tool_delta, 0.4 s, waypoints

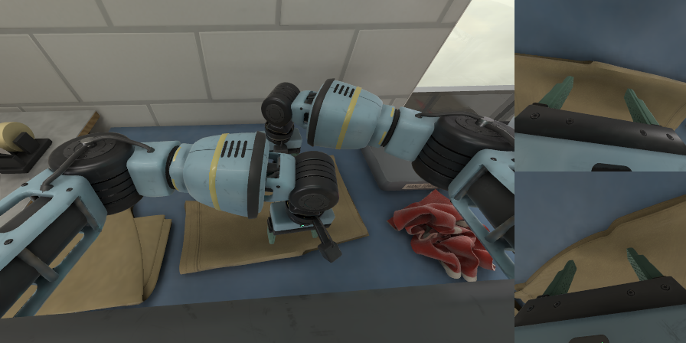R 52 469 387, 0 100 0, 99 0 13, 90. L 83 464 180, 0 100 -1, -99 0 -14, 91. Base. Head -4 52. Camera 1332, 0 79 62, 100 0 0

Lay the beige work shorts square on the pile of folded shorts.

R493500542500500500500 L498501545500500500500 B500500500 E500499
